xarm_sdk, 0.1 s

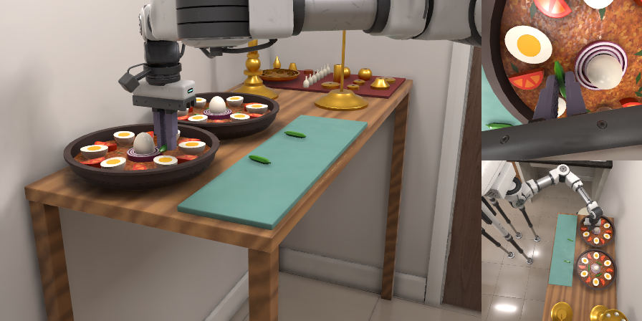R 769 41 63, 0 1 -100, 99 15 0, 11. Base. Camera 75 839 411, 52 -78 -35, -84 -54 -2
arm.set_servo_cartesian([768.8, 41.4, 62.7, 179.7, -0.3, 98.4])
arm.set_gripper_position(85)
base.move(0.0, 0.0, 0.0)

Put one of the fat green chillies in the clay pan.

arm.set_servo_cartesian([768.5, 41.9, 58.6, 179.8, -0.3, 98.4])
arm.set_gripper_position(73)
